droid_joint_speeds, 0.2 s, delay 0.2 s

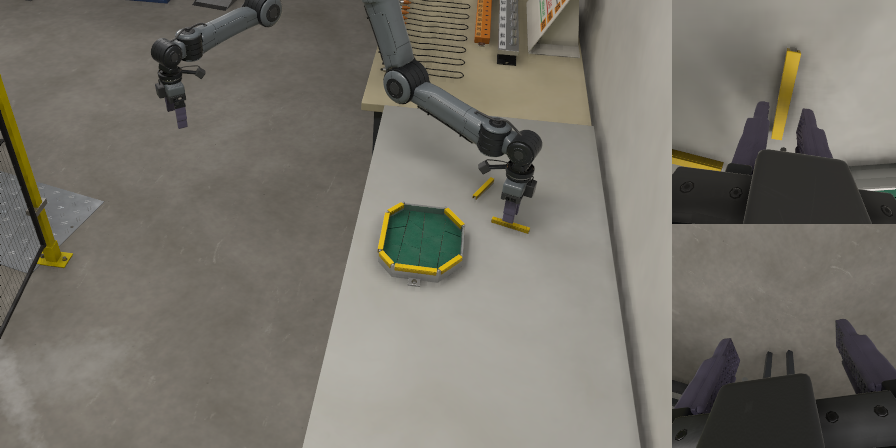R joints 13 -4 -17 79 -1 -92 18, 491 -101 59, 0 0 -100, 0 -100 0, 94. L joints -6 18 111 69 11 -88 5, -140 714 45, 0 0 -100, 82 58 0, 29. Torso joints 603. Base. Camera 950 1812 1301, -35 -67 -66, -89 46 1

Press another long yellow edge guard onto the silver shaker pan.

[0.00, 0.00, 0.00, 0.00, 0.00, 0.00, 0.00, 0.00, -0.01, 0.04, 0.01, -0.13, -0.01, 0.07, 0.01, 1.00, 0.000, 0.000, 0.000, 0.00]
